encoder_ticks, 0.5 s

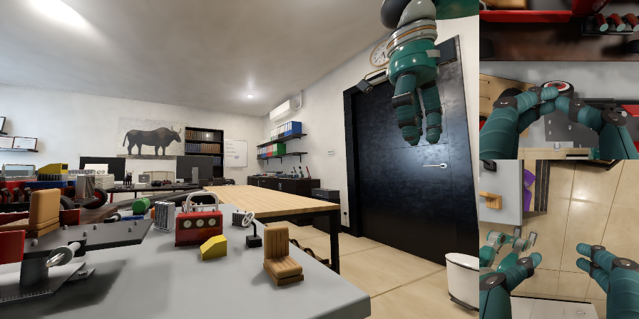R joints 126 105 -67 117 117 -106 115, 391 -349 217, 0 0 -100, 35 -94 0, 48, tips 0 -33 145, 12 32 147, -12 32 147. L joints 122 99 -90 86 -74 92 -69, 504 481 119, -1 -1 -100, 14 -99 0, 0, tips 0 4 134, 12 -9 140, -12 -12 140. Torso joints 354. Base. Camera 177 -15 155, 99 -16 7, -16 -99 0
3478,3246,1282,3383,3379,841,3355,48,0,-33,145,12,32,147,-12,32,147,3441,3177,1021,3029,1202,3089,1263,0,0,4,134,12,-9,140,-12,-12,140,354,0,0,2048

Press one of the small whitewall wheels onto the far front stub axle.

3478,3246,1282,3383,3379,841,3355,48,0,-33,145,12,32,146,-12,32,146,3409,3149,1017,2998,1201,3061,1252,6,0,10,145,12,-11,146,-12,-13,146,354,0,0,2048
